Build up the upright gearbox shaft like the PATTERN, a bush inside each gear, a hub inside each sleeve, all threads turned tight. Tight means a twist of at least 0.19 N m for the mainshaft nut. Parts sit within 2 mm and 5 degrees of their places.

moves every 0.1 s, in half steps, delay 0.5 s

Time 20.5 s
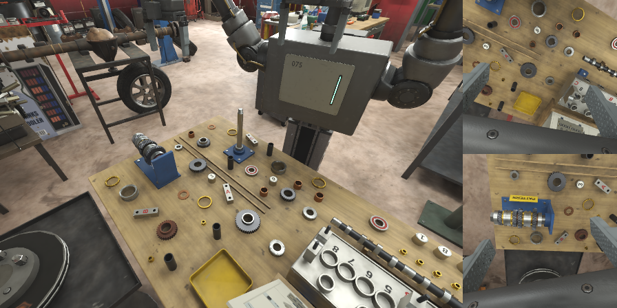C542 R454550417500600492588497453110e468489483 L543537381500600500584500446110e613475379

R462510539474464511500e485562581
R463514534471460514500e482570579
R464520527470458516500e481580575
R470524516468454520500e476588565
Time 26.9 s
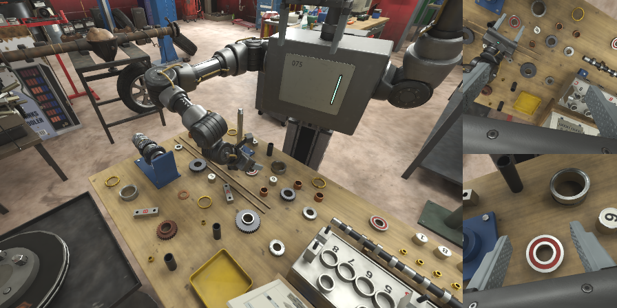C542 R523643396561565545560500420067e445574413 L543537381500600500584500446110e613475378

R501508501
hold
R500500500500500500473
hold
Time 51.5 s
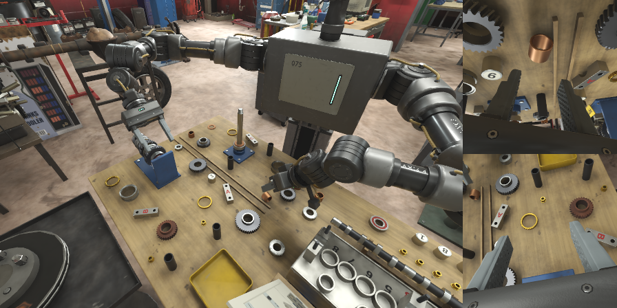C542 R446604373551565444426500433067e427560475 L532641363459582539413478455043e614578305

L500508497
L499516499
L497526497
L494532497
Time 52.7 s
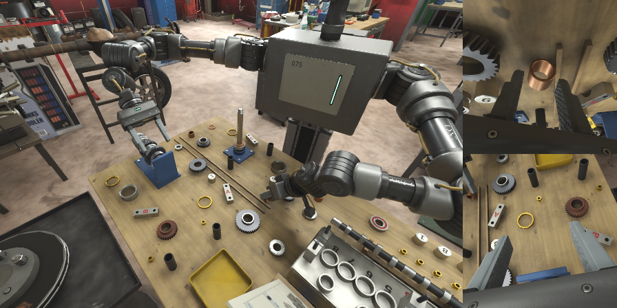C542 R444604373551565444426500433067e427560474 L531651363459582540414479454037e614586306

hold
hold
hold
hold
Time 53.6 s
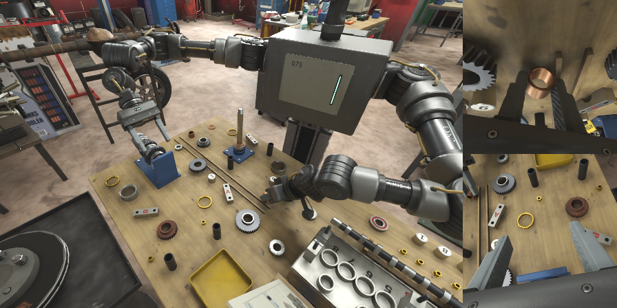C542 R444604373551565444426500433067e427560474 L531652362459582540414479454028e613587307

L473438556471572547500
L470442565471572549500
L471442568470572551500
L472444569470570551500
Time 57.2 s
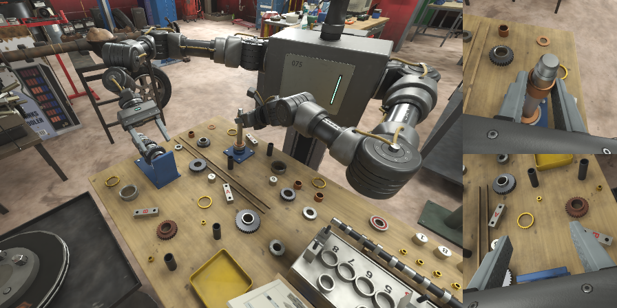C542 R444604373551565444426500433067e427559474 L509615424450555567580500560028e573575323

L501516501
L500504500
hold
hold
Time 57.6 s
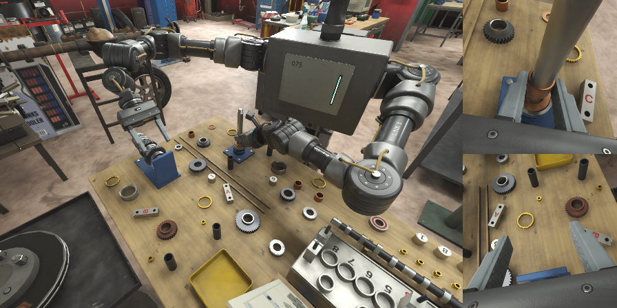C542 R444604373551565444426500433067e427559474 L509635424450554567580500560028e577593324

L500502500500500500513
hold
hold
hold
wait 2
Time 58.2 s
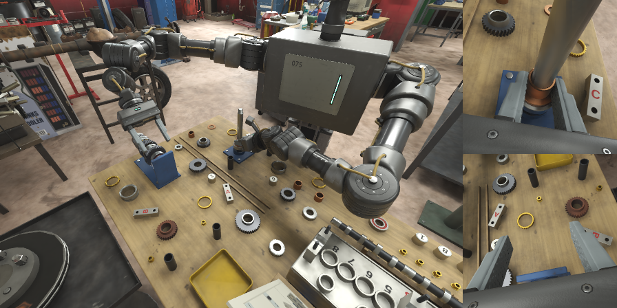C542 R444604373551565444426500433067e427559474 L509638424449554567580500560028e578597325

L504498498
L504498496
R500500500 L511494485500500500540
L520488472499496499540
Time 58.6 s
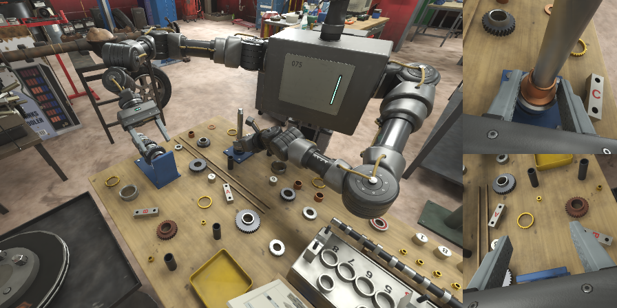C542 R444604373551565444426500433067e427559474 L508639424449554567580500560041e578597325

L527484444499484499540
L527484408497468497540
L520490380496454496540
L505496370496448496540
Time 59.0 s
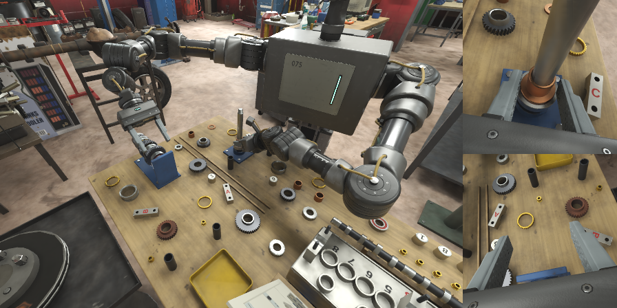C542 R444604373551565444426500433067e427559474 L509638423449554567580500560041e579597325

L495500366497446494540
L491500365495446493540e554466471
L492500366497446492500e541462478
L492500366498446493500e536464481
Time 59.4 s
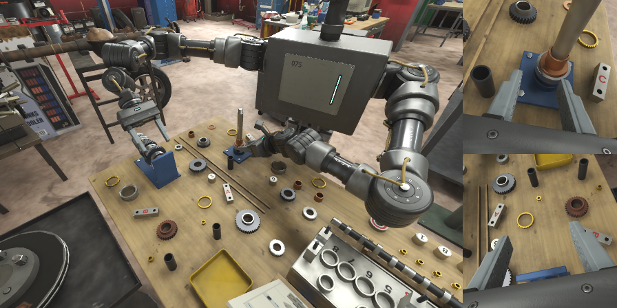C542 R444604373551565444426500433067e427559474 L514635409440556557569500573041e588594317

L494502364498446493500e528464485
L494502364498446493500e515460489
L494506376498452493500e510470492
L495516393498462496500e514486494
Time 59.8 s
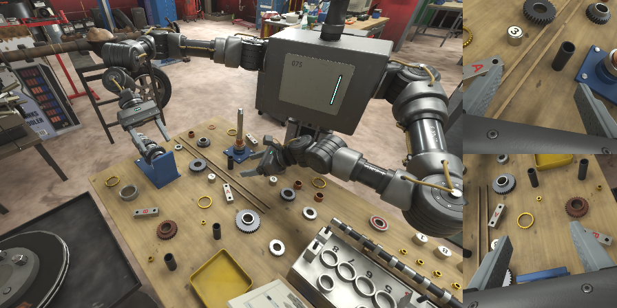C542 R444604373551565444426500433067e427559474 L514635380426560529536500593091e603589310

L498530431500476497500e513510498
L500538467e510532504
L501532493e506530505
L500516500
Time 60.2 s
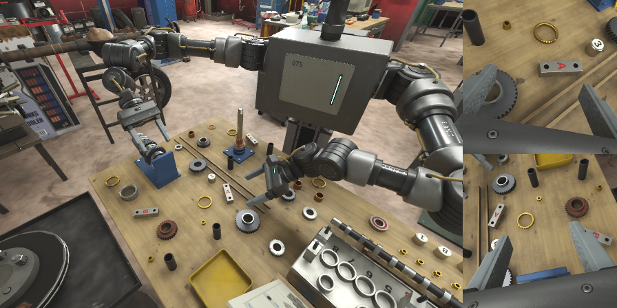C542 R444604373551565444426500433067e427559474 L512635356423564503503499600095e609582306

hold
hold
hold
L501522501
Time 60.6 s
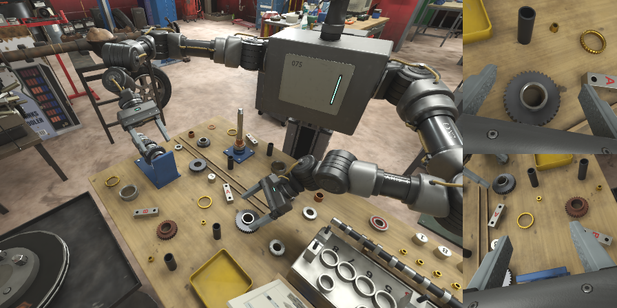C542 R444604373551565444426500433067e427559474 L512642340426566488484499599095e612583306

L501544501
L503550500
L501542499
L501524499
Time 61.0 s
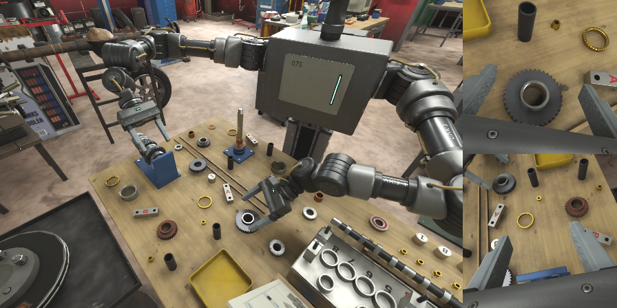C542 R444604373551565444426500433067e427559474 L512643340426566488484500599095e612585306

hold
hold
L499500501500500500473
hold
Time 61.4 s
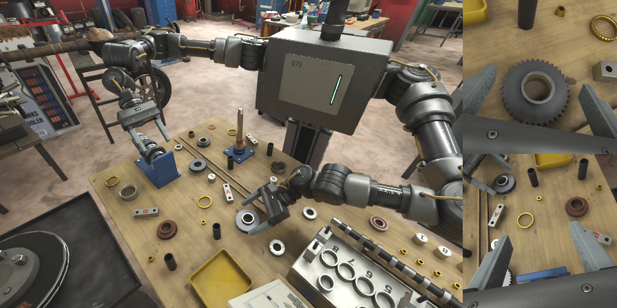C542 R444604373551565444426500433067e427559474 L512651340426566488484500599095e614591308

L500500500
hold
hold
hold
hold
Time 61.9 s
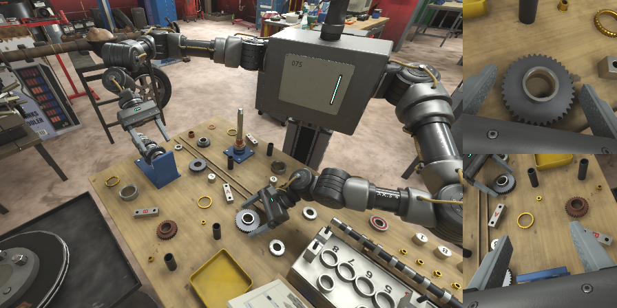C542 R444604373551565444426500433067e427559474 L512653340426566488484500599095e615594308

hold
R479492502500502500500 L500476500
R452486508 L501448501500502500500
R421478512500508500500 L497410503499510501500
R399478516500514500500 L499386510499520501500e498402482
R383482518500516500500 L498376528500528500500e495394485
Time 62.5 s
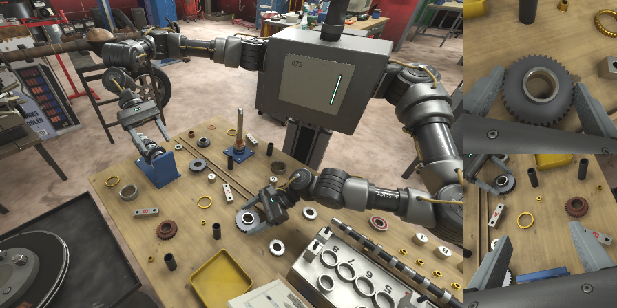C542 R444604373551565444426500433067e427559474 L512653340426566488484500599079e615594308

R378498518501518501500 L498382550500530500500e487400491
R386526515501518501500 L495390565500532500500
R396558513500518500500 L494394575500532500500
R416586512500518500500 L494402587499532501500
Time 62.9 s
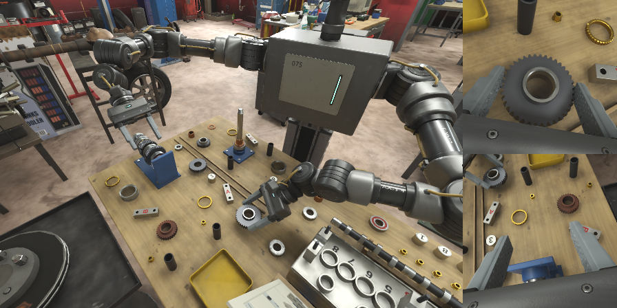C542 R437602374550565443425500434067e427557474 L512647340426566489485500599079e614587306

R431604510500518503500 L495412598500532503500e464428516
R444612508500518503500 L495430606501532501500e453438522
R451614507499518501500 L494444616500532500500
R462606506500516500500 L494466622500532500500
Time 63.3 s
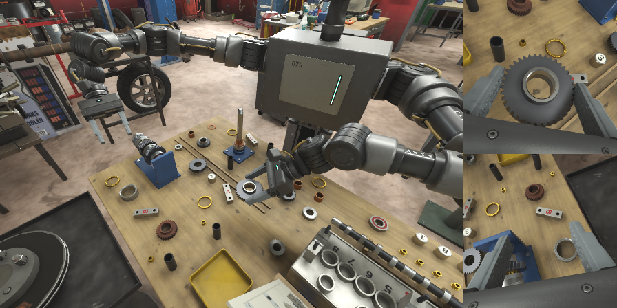C542 R413600377543565438418500443067e428554468 L512623347425566503505500600079e611566305

R472590504500512500500 L494482625501532501500
R485568502 L496486626501532501500
R496548502 L497482625501532501500
R503524500 L497474622500530500500e425474553
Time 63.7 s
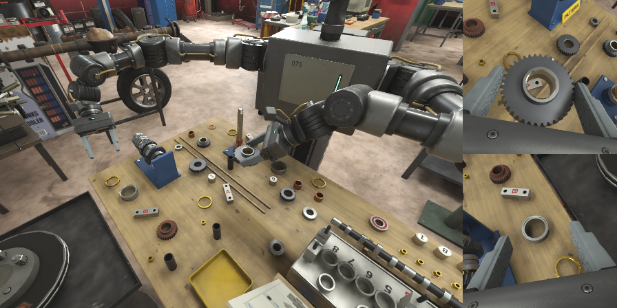C542 R395621380534565433411500455067e427563463 L510603368428566523530500595079e603551308

L497468619500528500500e428468559
L496470605500520500500e436470558
L498480585501512501500e449476553
L499502548e468496533
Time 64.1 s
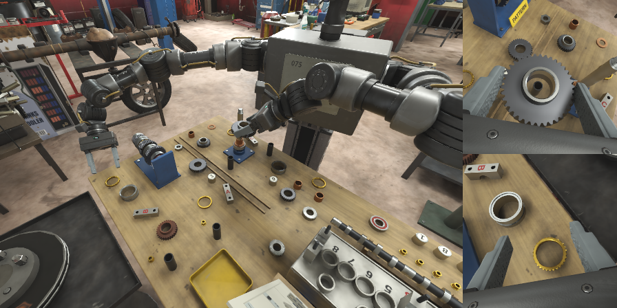C542 R389640381529565430407501462067e428574459 L509598394435566538551500586079e587547316

R501498499 L501520517e482518511
L503518500e494520497
L503506497e500506497
Le503500497
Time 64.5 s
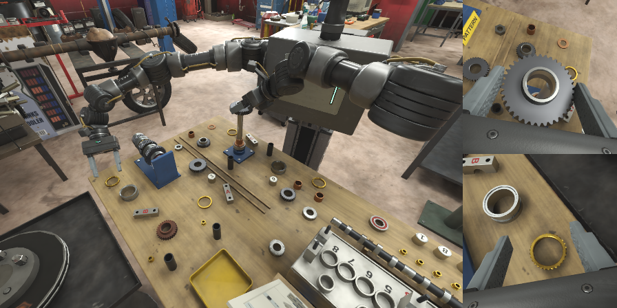C542 R389643381528565430407500463067e428576459 L508593419444567550567500575079e572541328

hold
hold
hold
hold
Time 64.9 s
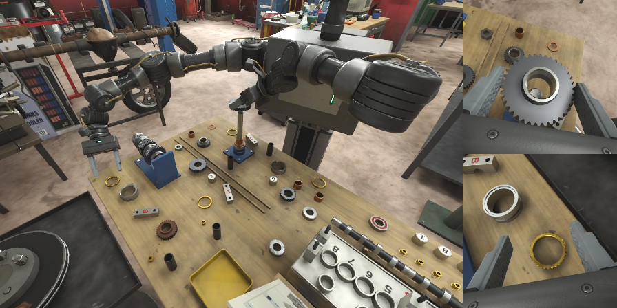C542 R389643381528565430407500463067e428576459 L507596425445566551568500573079e567542332

R501498499
hold
hold
L501498499
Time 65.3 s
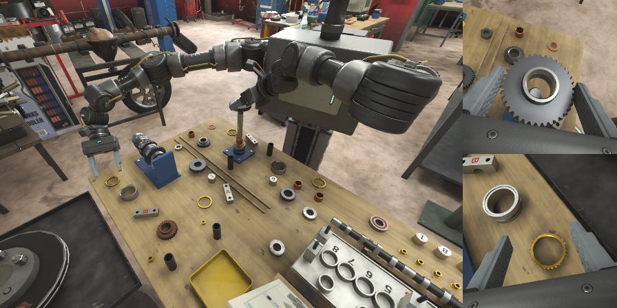C542 R389643381528565430407500463067e428576459 L507596425445566551568500573079e567542332

R501498499
hold
L503498500
L504500498
L504512498
L504530498
L503556500
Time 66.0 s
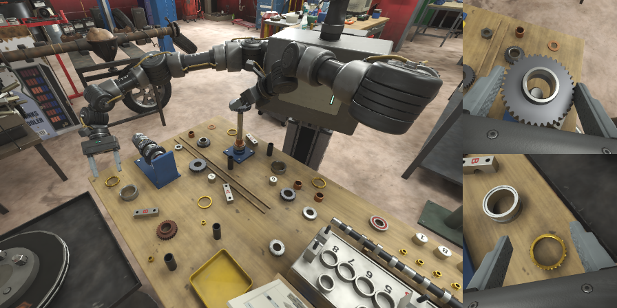C542 R389643381528565430407500463067e428576459 L507596425445566551568500573079e567542331

L501584499
R500512500 L501604499e491596492
R499534501 L503614500e495606493
R497548500 L503602500
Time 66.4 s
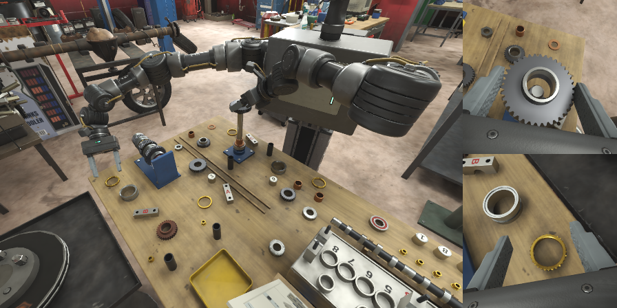C542 R389643381528565430407500463067e428576458 L508598425445566551568500573079e567543331

R497548500 L503578500
R500532500 L501552499
R501514501 L504536498
R503502500501500501473 L504530501
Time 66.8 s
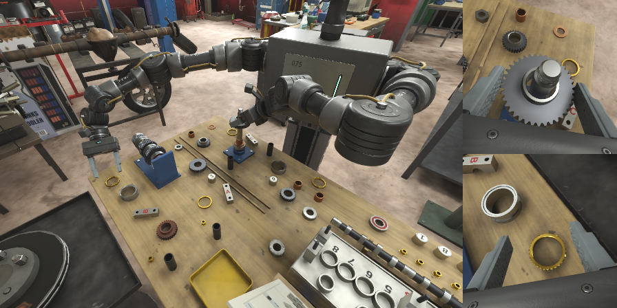C542 R389644380528565430407500463067e428576458 L508617425445566551568500573079e565559330

L503530500
R500498500 L501524499
hold
hold
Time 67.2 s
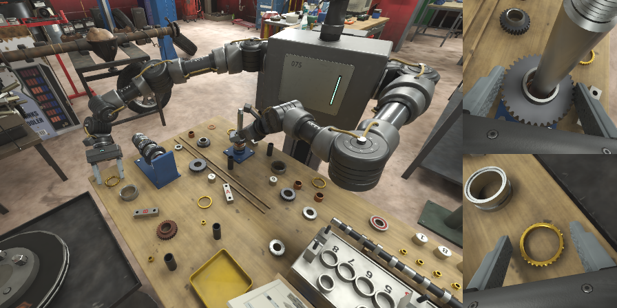C542 R388653381529565430407500463067e429582454 L508633425445566551568500573079e565577329

hold
hold
hold
R501472499 L501500501500500500513
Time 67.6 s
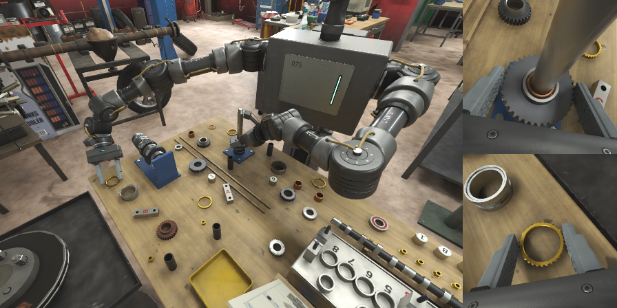C542 R388653381528566430407500462051e429583454 L508638425445566551568500573079e567584329

R503440500500498500500
R503406503500488500500 L504500498
R509386505500476500500 L510498492
R533382506500468500500 L520492478500498500500
R563390514500464500500 L529486459500492500500
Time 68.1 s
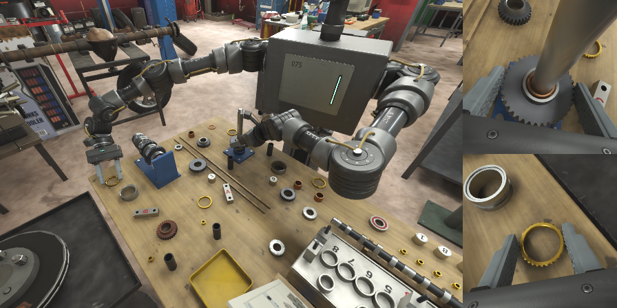C542 R388653381528566430407500462051e429583454 L508638425445566551568500573079e567584329

R592412524499460499500 L528480428500476500500
R612432532500460497500 L520478401499458499500
R620450534501458499500 L500488381497448497500e542452463
R625460535501456499500 L481498375497444497500e530452473
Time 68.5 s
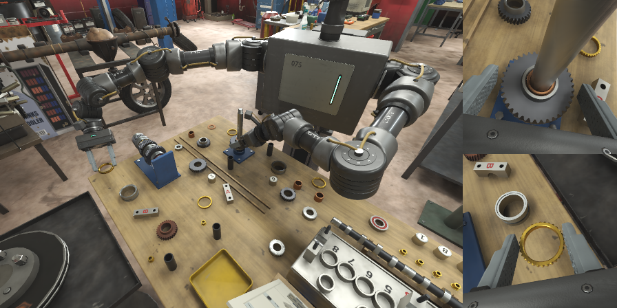C542 R389633381535566433412500453051e428571454 L509638424445566551568500573092e568584329

R625466538501456499500e504472534 L478504372498442496500
R625470541501454499500 L483504371498442496500
R627472545501452499500 L490506369498440496500
R625474547500452497500 L501506368498442496469
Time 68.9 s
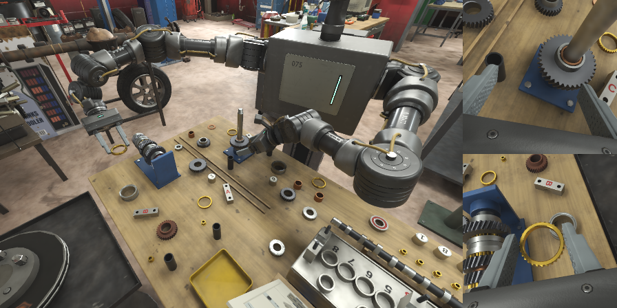C542 R409616386552566445428499431051e428555462 L514634407436566538551500586092e576579321

R627478548499450499500 L511508366500440494500
R625480549500448500500 L519510366500440494500
R624480551501448499500 L532512370500440494500e499454504
R621478551501446499500 L544514372501442493500e500456503
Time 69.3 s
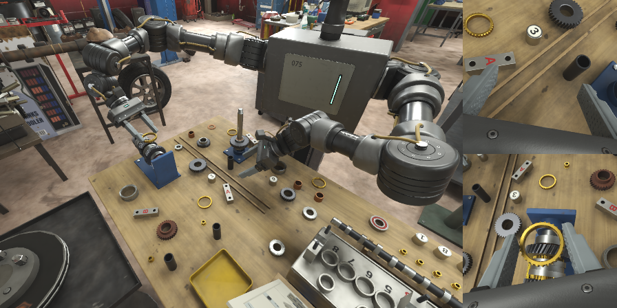C542 R435609394566566465453500412051e428549471 L510635380428569509512500599092e582570316

R623476552501446499500 L555514377501442493500
R623472552501444499500 L564516382502442491500
R618470551500446497500 L563514398503454494500
R614468550500452497500e509474457 L557514414501468496500
